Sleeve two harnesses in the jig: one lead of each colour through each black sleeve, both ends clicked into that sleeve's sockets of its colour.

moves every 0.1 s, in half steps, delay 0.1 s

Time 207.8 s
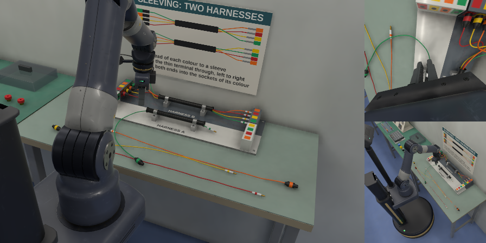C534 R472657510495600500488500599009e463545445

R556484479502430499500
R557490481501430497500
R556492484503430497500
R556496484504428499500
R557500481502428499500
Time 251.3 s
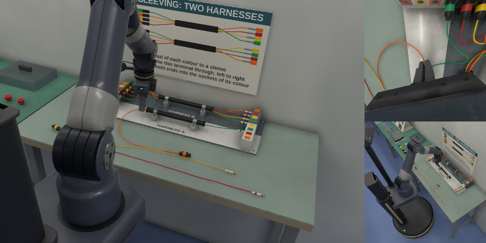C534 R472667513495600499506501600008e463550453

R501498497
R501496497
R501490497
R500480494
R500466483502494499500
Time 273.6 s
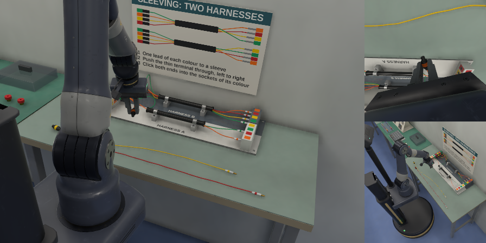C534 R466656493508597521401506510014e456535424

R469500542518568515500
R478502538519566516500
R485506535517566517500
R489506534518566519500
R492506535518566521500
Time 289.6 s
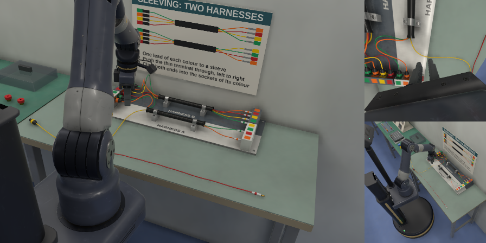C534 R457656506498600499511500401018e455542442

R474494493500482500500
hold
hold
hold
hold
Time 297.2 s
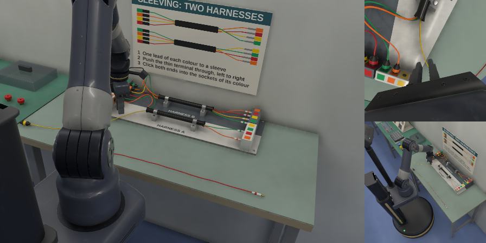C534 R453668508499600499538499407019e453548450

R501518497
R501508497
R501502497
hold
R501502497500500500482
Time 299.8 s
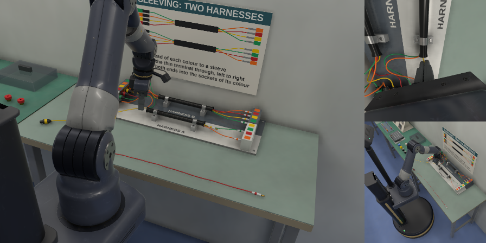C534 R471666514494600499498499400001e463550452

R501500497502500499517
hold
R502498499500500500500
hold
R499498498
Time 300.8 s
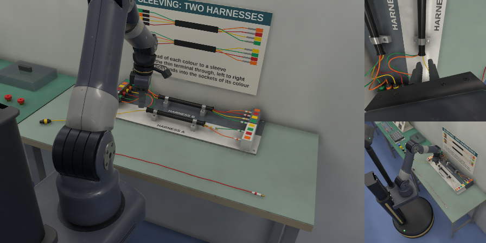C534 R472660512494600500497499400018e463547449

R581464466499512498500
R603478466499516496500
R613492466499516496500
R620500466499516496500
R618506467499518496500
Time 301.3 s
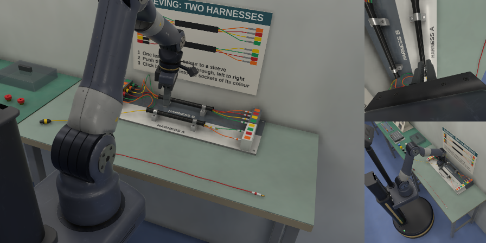C534 R497653503496600500484499401009e471544441

R614508468499518496500
R610510468499516496500
R598512472501514497500
R583512478501512497500
R561510481499508496500
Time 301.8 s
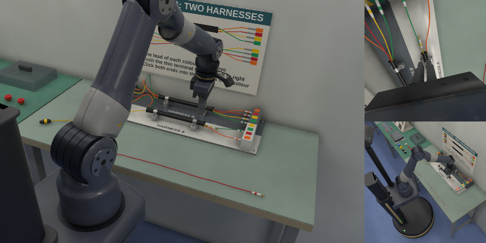C534 R526656495498600500469499405009e485548440

R538506488499506496500
R517502494
R506500498
hold
hold
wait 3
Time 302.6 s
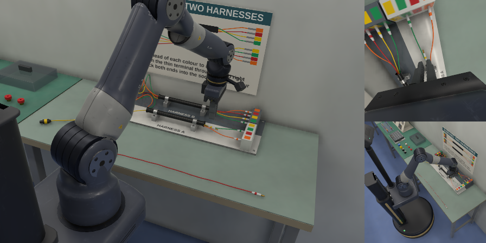C534 R534658493499600499466499406009e490550440

R497498499
hold
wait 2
R501514497502500506500
R503530497504500511500
R505544496504500511500
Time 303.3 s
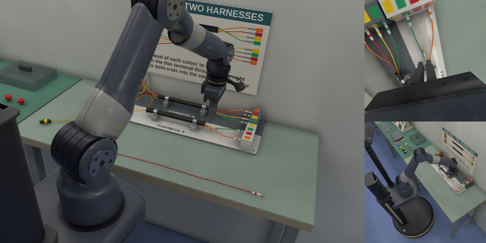C534 R533659493498600500466499406009e490551441

R503548497505500507500
R501536497
R499520498501500502500
hold
hold
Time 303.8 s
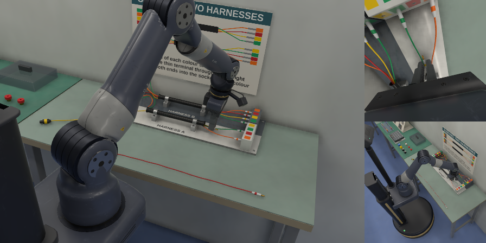C534 R534669493492600502466499406009e496556443

R497498499500500500491
hold
hold
hold
hold
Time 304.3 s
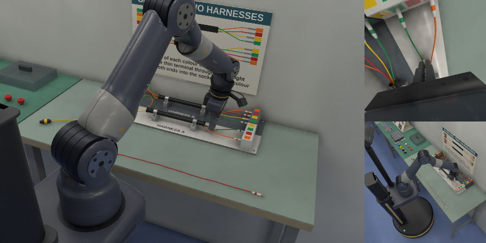C534 R534669493491600502466499406005e496556443

hold
R505494496
R511486494
R518474491
R526464490
R537464495499500496500
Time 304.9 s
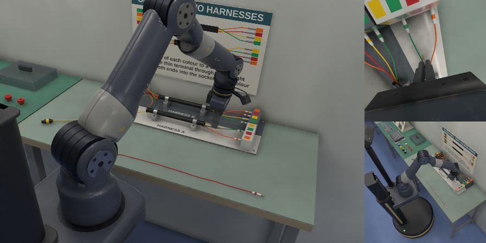C534 R537665492491600502466499406005e496555442

R546472504498500494500
R559490514497500491500
R564508517496500489500
R555522511
R539528502500500494500
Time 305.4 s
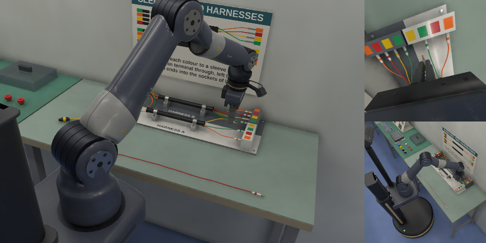C534 R552662495498600499466499406005e500559443

R523524498
R509514497
R503506497
hold
hold
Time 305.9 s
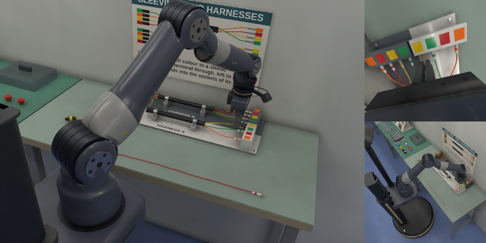C534 R556667494500600499466499406005e504563445

hold
R499498498499500498500
R501498497499500496500
R503496497497500493500
R505496496497500491500
R506496498497500493500
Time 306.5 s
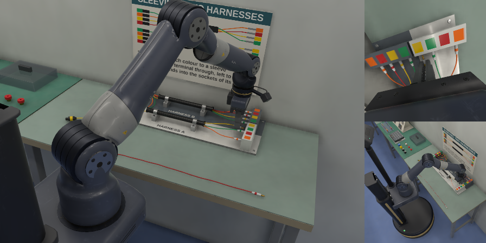C534 R557667494503600498466499406005e503563445

R507498497
R509498495
R511498494
R511498494
R512500493
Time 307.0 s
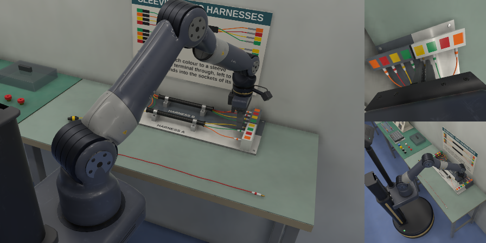C534 R559666494506600497466499406006e503563445

R514500493
R514500493
R516500492499500498500
R518500491
R516500492
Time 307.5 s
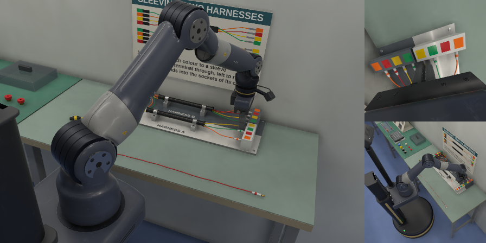C534 R561666493505600497466499406005e505564445

R518500491
R501500497499500498500
hold
hold
hold
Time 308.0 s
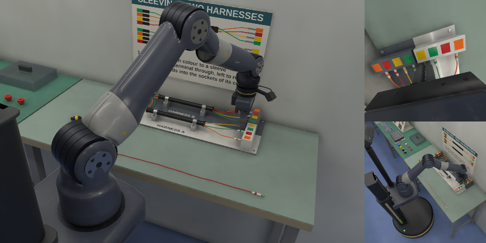C534 R561666493505600497466499406005e505564445

hold
hold
R501500497
R499498498500500500510
R497498499500500500506
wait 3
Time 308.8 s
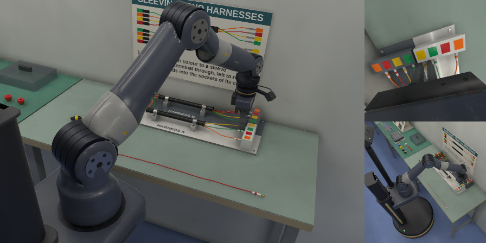C534 R561666493505600496466498406011e505564445

R497488499
R496478500500502500500
R481466501502508499500
R460456502502518499514
R436452505503532501500
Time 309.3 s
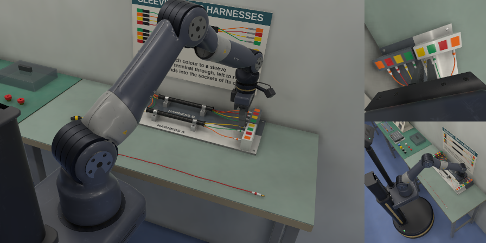C534 R559662493505600497464499407011e503561444

R410458506503544501500
R391470506503554501500
R381482508504560500500
R375492508504564500500
R373498509503564501500
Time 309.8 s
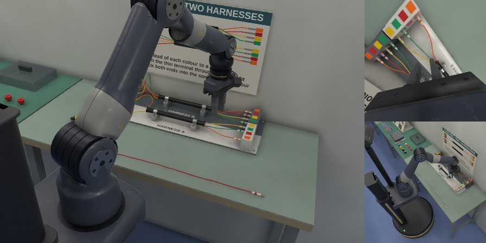C534 R534653495505600497428501431025e487549440

R375502508503564501500
R378502509505564502500
R375502508505564502500
R373502509503566501500
R375502508503566501500
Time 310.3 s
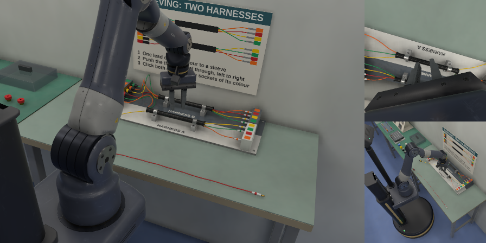C534 R500653497504600498401503484025e471542438

R376502510503564503500
R376502510503564503500
R376502510503564503500
R376502510501564504500
R378502509501564504500
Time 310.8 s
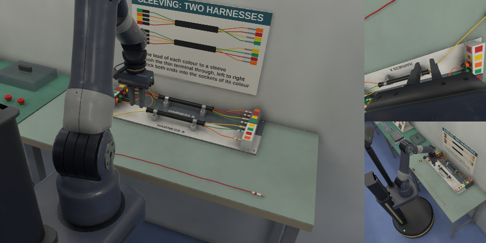C534 R466654500503600499410503544025e457540437

R378504511503564503500
R380506510503562503500
R386512510501558504500
R393518510501554502500
R409522508501546502500
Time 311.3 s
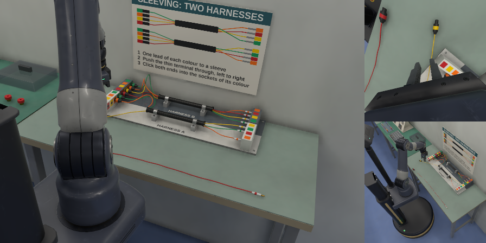C534 R433656503501600499449501586025e445542440

R430522507501538504500
R453516505501526504500
R471510502501516502500
R487504500
hold
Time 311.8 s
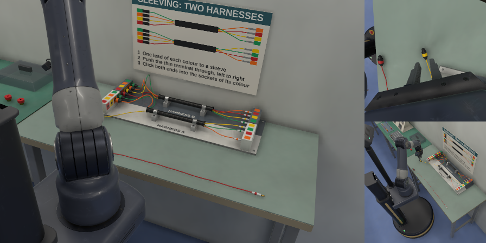C534 R416661504501600499479501598025e436546445

hold
hold
hold
R501514497
R499532498
R499548498
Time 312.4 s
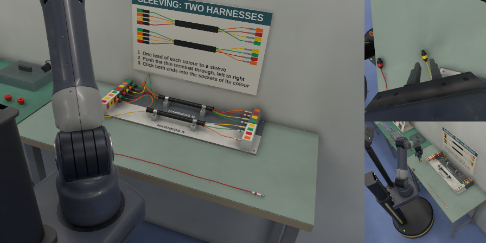C534 R415664504500600499479501598025e436546445

R501550497499500503500
R501540497
R501522497
hold
hold
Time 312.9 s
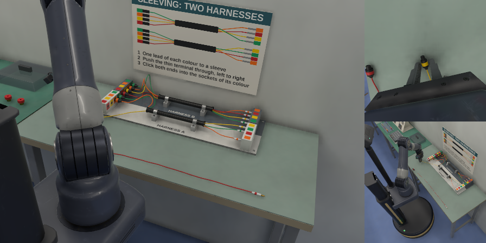C534 R415674504499600499479501598025e434551452

R502498499502500499475
hold
R499500498
hold
hold
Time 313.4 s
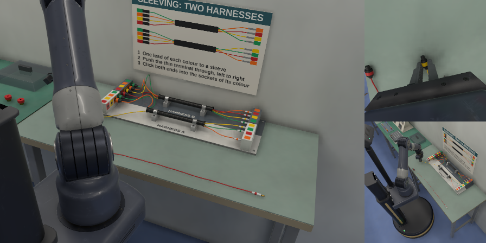C534 R415674504500600499479501598015e434551451

hold
R502488499
R502476499500496500500
R501456497500494500500
R504442499502492499500
R518436497504486499500
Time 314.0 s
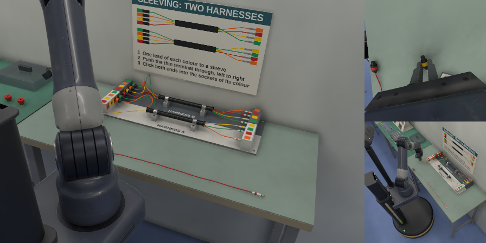C534 R415667504500600500476500597015e435549449

R537440497507484497500
R559454497514486493500
R577472501520488490500
R586490507526500490500
R587502515531516491500
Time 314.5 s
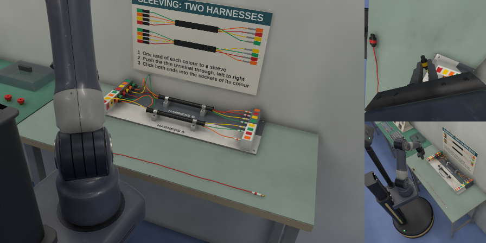C534 R429655504504599512464490593015e442540437

R579508522535534496500
R564512529535546502500
R553516534535552508500
R545522535532552512500
R531526531526544514500
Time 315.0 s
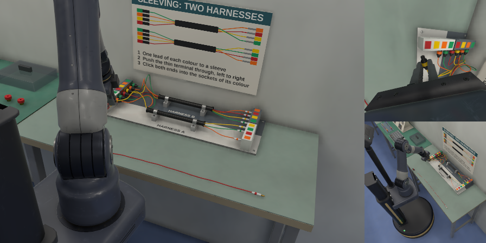C534 R447659512514591539499461592015e447539435

R520528531520538514500
R509526524513528512500
R502524516507518508500
R499516509504510505500
R500508506
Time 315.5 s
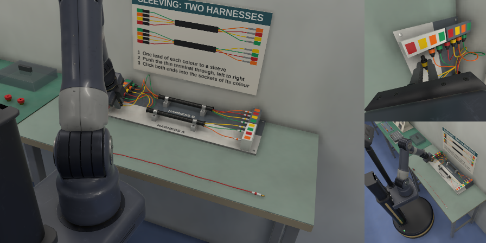C534 R451666519517587547528451582015e447544444

R501502502501502502500
hold
hold
hold
R498498501
R494498502
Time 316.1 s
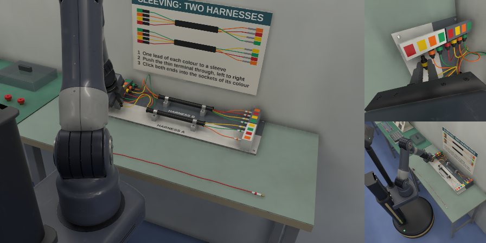C534 R451667519516587547530450582015e447545446

R492498501500502500500
R492498501
R490498502
R490500502
R490500502
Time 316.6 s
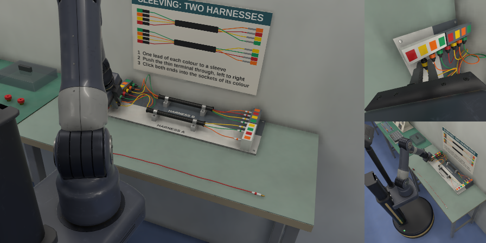C534 R448667520518587546530450581015e446545446

R488498502
R486498503
R484498504
R483498506
R479498508
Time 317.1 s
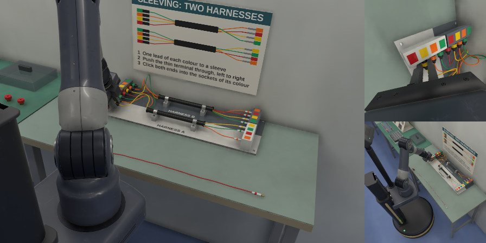C534 R447667521519587546531451581015e444546447

R479498506
R479498506
R499498498501498502500
hold
hold
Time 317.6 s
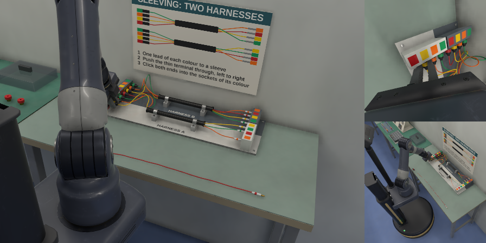C534 R446667521519587546530451582015e444546447

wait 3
R497498499
R499498498500500500510
R499498498500500500504
hold
R502492493
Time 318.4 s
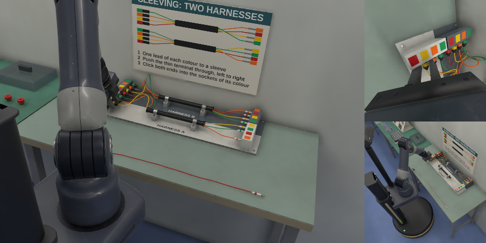C534 R446666521519587546530451582019e444546447

R501482487
R502466476499496498500
R506456466496490495495
R521454454492480490500
R539458445489468487500
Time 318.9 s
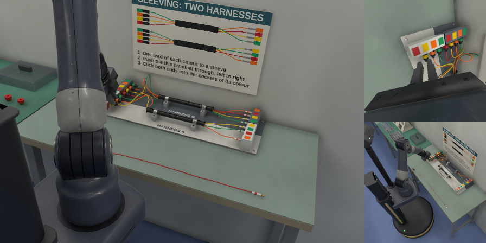C534 R447659515518587545524452584014e445541439

R556470439482454481500
R571482433478444476500
R575494432478438476500
R576500433479438478500
R574504436480438480500
